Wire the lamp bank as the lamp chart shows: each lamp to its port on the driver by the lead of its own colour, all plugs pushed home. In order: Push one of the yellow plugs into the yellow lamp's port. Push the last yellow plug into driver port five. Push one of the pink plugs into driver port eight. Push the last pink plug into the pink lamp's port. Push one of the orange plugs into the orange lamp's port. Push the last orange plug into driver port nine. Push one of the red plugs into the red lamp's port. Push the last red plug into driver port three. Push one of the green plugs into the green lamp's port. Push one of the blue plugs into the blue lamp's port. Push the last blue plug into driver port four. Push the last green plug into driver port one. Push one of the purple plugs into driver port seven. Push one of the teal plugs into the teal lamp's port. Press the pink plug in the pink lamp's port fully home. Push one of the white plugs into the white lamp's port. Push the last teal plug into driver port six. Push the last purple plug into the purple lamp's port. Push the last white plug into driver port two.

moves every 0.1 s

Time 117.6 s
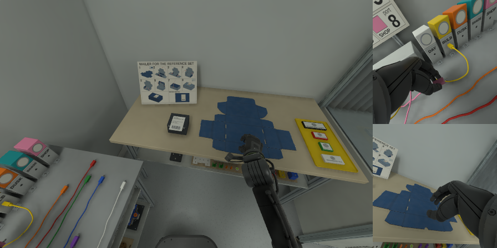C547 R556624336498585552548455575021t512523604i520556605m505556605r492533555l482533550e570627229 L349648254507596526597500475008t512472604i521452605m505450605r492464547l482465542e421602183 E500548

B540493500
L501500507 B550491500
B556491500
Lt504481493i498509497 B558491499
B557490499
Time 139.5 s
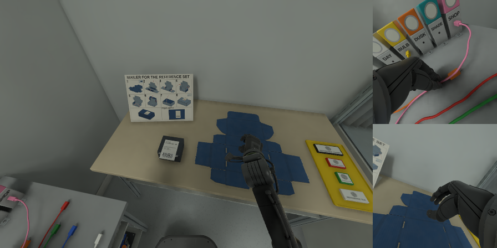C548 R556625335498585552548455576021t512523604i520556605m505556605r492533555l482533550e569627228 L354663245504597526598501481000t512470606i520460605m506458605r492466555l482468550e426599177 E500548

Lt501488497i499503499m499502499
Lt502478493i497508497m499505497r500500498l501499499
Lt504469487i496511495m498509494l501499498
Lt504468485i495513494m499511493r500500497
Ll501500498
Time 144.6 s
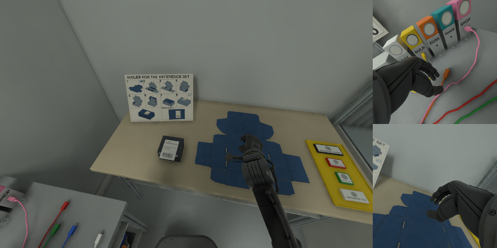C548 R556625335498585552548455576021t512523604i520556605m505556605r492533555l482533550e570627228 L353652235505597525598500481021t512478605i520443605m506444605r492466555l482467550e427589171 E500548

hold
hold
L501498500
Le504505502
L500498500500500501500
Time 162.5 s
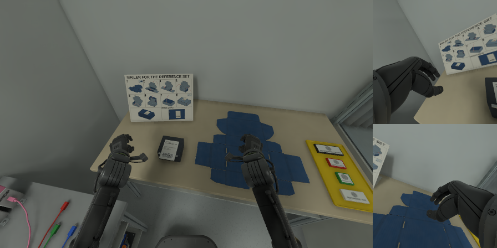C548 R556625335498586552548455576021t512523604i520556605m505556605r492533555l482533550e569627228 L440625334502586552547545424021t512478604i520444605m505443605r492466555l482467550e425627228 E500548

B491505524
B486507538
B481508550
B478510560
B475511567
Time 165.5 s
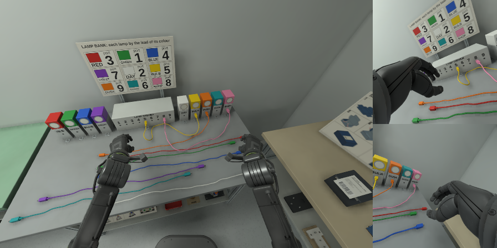C548 R556625335498586552548455576021t512523604i520556605m505556605r492533555l482533550e570627228 L441625334503586552547545424021t512478604i520444605m505443605r492466555l482467550e425627228 E500548

B494510529
B497506516
B499503508
B501505512
B501510524
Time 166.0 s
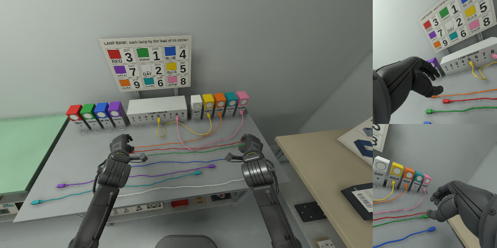C548 R556625335498585552548455576021t512523604i520556605m505556605r492533555l482533550e569627228 L440625334503586552547545424021t512478604i520444605m505443605r492466555l482467550e424627228 E500548

B502515538
B502519551
B502524561
B502527568
B502529573
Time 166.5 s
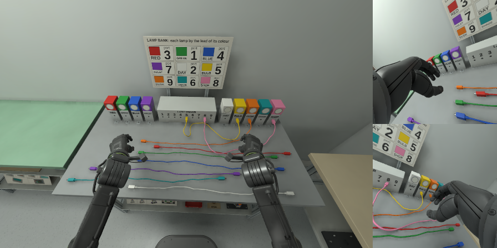C548 R556625334498586552548455576021t512523604i520556605m505556605r492533555l482533550e569627228 L440625334503586552547545424021t512478604i520444605m505443605r492466555l482467550e424627228 E500548

B502530576
B502530577
B502529574
B502527569
B502525562
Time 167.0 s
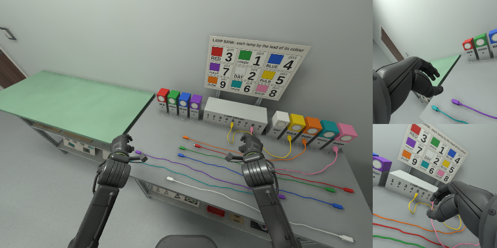C548 R556625334498586552548455576021t512523604i520556605m505556605r492533555l482533550e570627227 L440625334503586552547544424021t512478604i520444605m505443605r492466555l482467550e425627228 E500548

B502521553
B501516541
B501511528
B501506515
B501503508
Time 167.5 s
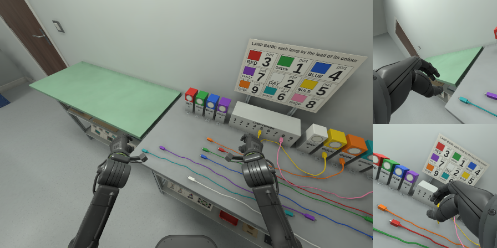C548 R556625335498586552548455576021t512523604i520556605m505556605r492533555l482533550e570627228 L441625334503586552547545424021t512478604i520444605m505443605r492466555l482467550e425627228 E500548

B503504513
B507507526
B512512540
B515516552
B517520562
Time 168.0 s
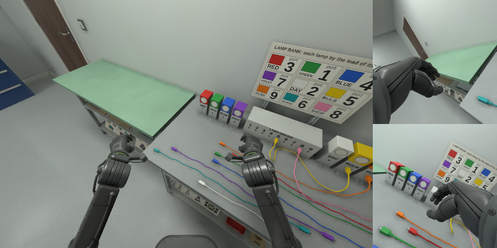C548 R555625335498585552548455576021t512523604i520556605m505556605r492533555l482533550e569627228 L440625335502586552547545424021t512478604i520444605m505443605r492466555l482467550e424627229 E500548

B518522570
B519523574
B520524576
B520524576
B519523573
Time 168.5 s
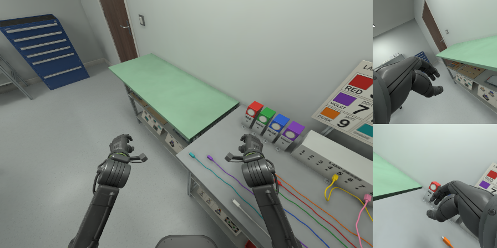C548 R556625334498586552548455576021t512523604i520556605m505556605r492533555l482533550e569627228 L440625334503586552547545424021t512478604i520444605m505443605r492466555l482467550e424627228 E500548

B517521567
B515519559
B513515549
B510511537
B507507523
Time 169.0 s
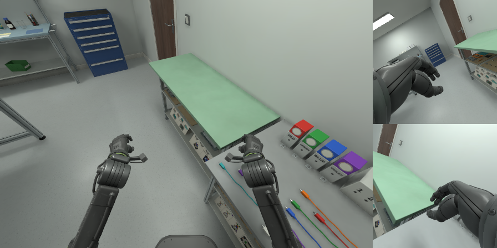C548 R556625334498586552548455576021t512523604i520556605m505556605r492533555l482533550e570627227 L441625334503586552547544424021t512478604i520444605m505443605r492466555l482467550e425626228 E500548

B503503510
hold
hold
hold
hold
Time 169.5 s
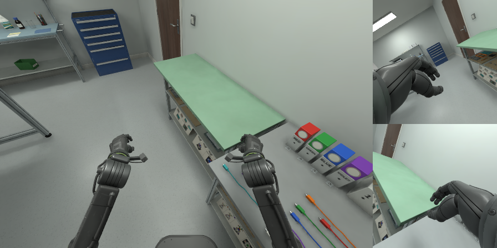C548 R556625335498585552548455576021t512523604i520556605m505556605r492533555l482533550e569627228 L440625334503586552547545424021t512478604i520444605m505443605r492466555l482467550e424627228 E500548

hold
R510502492499502501500
R522505484497504503500
R537508474495507504500
R547510468494509505500
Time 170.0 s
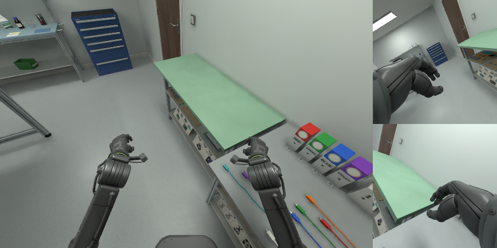C548 R562626331497587550552459575021t512523604i520556605m505556605r492533555l482533550e572626223 L440625334503586552547545424021t512478604i520444605m505443605r492466555l482467550e425627228 E500548

R553512464493511506500
R555513463493511506500e521482463
R556513462493512506500e521480463
R556513462493511506500
R556513462493512506500
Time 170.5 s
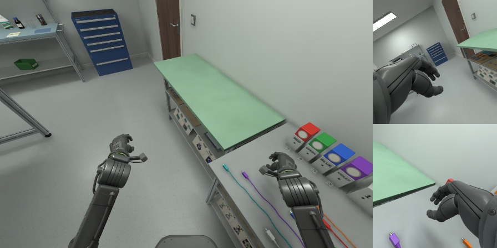C548 R584632316496591542566471570021t512523604i520556605m505556605r492533555l482533550e580618208 L440625334503586552547545424021t512478604i520444605m505443605r492466555l482467550e424627228 E500548

R556513462492512506500
R556513462492512506500
R556513462492511506500
R556513462493511506500e514475476
R556513462493511506500
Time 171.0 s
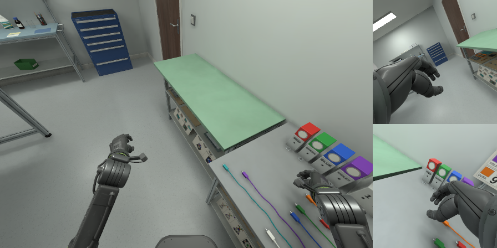C548 R607638300493594532578485561021t512523604i520556605m505556605r492533555l482533550e586609196 L440625334503586552547545424021t512478604i520444605m505443605r492466555l482467550e424627228 E500548

R556513462493512506500
R555513463493512506500
R551517466493511505500
R543521471494509505500
R530523480
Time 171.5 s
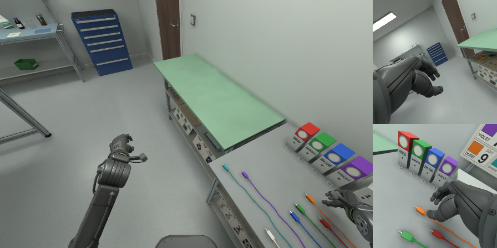C548 R628645286489596525587498549021t512523604i520556605m505556605r492533555l482533550e590601191 L440625335503586552547545424021t512478604i520444605m505443605r492466555l482467550e424627229 E500548

R516521489498503501500
R506517495499502500500
R501511498
R500506499
hold
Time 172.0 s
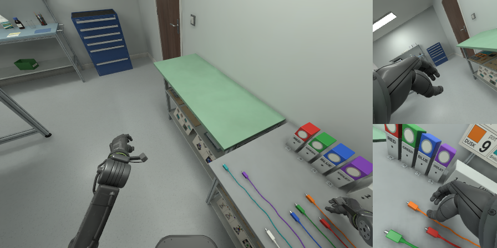C548 R633651283488596523589500546021t512523604i520556605m505556605r492533555l482533550e589602191 L440625334503586552547545424021t512478604i520444605m505443605r492466555l482467550e424627228 E500548

hold
hold
hold
R494505507499502500500
R490512515499504500500
R486520522500505500500e492522521
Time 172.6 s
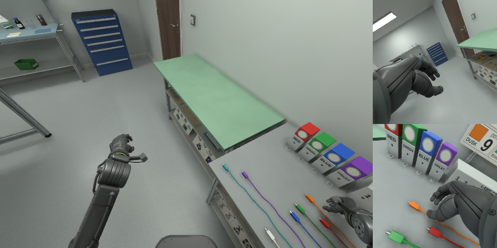C548 R632653285488597523590500544021t512523604i520556605m505556605r492533555l482533550e589605194 L440625335503586552547545424021t512478604i520444605m505443605r492466555l482467550e424627229 E500548

R485524524500506500500
R488524518
R492520510
R496513503
hold
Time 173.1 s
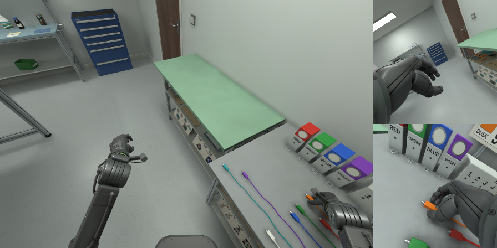C548 R628662291490597523592500540021t512523604i520556605m505556605r492533555l482533550e585612200 L440625334503586552547545424021t512478604i520444605m505443605r492466555l482467550e424627228 E500548

hold
R499500500
Rt501501500i500499500m500498500
Rt501504500i500496500m500496500
hold
Ri500496500m500496500
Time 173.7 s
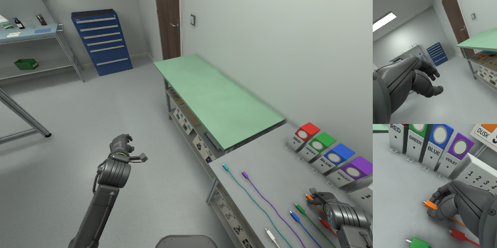C548 R628663291490597523592500540014t513526604i520552605m505552605r492533555l482533550e585612201 L440625334503586552547545424021t512478604i520444605m505443605r492466555l482467550e424627228 E500548

Rt500503500i500496500m500496500
Ri500496500
Rt500501500i500496500m500496500
Rt500503499i500499499m500499499
Rt501513496i499495498m500495498r500501499l500500498
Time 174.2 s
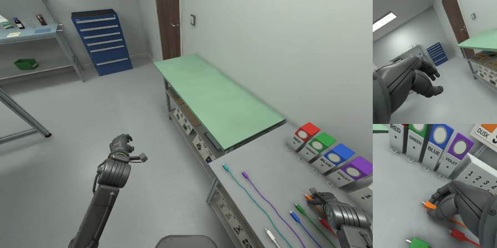C548 R628663291490597523592500540010t513526604i520549605m505549605r492533555l482533550e585612201 L440625334503586552547545424021t512478604i520444605m505443605r492466555l482467550e424627228 E500548

Rt502523491i498491496m499492496r500500497
Rt502523490i498489496m499490495l501500498
Rt502522491i498488496m499489495r500500498l501501498
Ri498488495r500500498
Rt502518493i498489496m500491496r500500498l500500498
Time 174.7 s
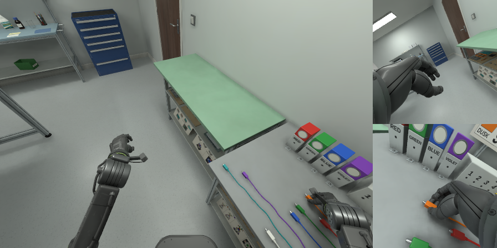C548 R628663291490597523592500540007t513529604i519549605m504549604r492534551l483534547e585612201 L440625334503586552547545424021t512478604i520444605m505443605r492466555l482467550e424627228 E500548

Rt502515495i499492497m501493497r500500498l500500498
Rr500500498
Rr500500498l500500498
R500493499t501516494
R500481499
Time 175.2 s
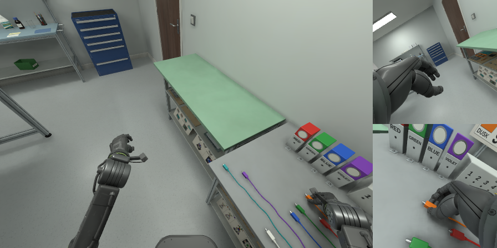C548 R628662291490597523592500540008t513528604i520549605m506549605r492533549l482533544e585612200 L440625334503586552547545424021t512478604i520444605m505443605r492466555l482467550e424627228 E500548

R503469497500502499500r499501499l500501499
R507460493500505498500
R516463485501510496500t502517494i498492497e502493492
R525473477501516495500t502519492i498491496m499491495r500501499l500501499
R532485470502520493500t503521491i498489496m499490495
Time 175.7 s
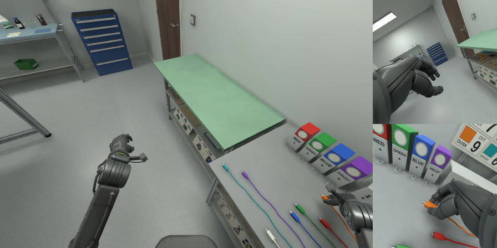C548 R634649286497597525596496528008t513528604i519549605m506549604r492535547l482535543e586610198 L440625334503586552547545424021t512478604i520444605m505443605r492466555l482467550e424627228 E500548

R535493467502523492500t503523490r500501499
R535497463501524492500r500501500
R534498460501524493500r500501500
R531499457500525493500e484506498
R528500453500525494500
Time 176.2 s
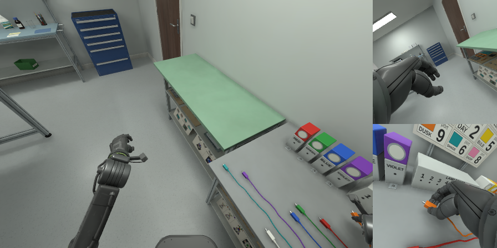C548 R648647270515596525599486495007t513529604i520549605m506549605r492536547l482535543e579613196 L440625334503586552547545424021t512478604i520444605m505443605r492466555l482467550e424627228 E500548

R526500450499525495500
R525500447499525496500
R525500446499525497500
R525500447500526498500e494504501
R526501448500526499500e500503503
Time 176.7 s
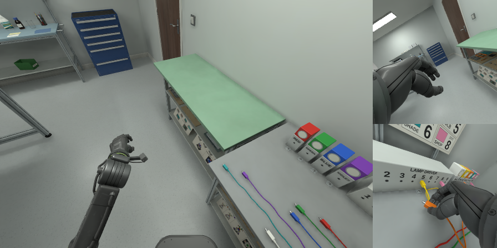C548 R660647249526595517590482461007t513529604i520549605m506549604r492536547l482535543e574614196 L440625334503586552547545424021t512478604i520444605m505443605r492466555l482467550e424627228 E500548

R528500450501526501500e506502505
R529500452501525502500e511501509
R530500455502525503500e516500511
R531501458503525504500
R532501461505525505500
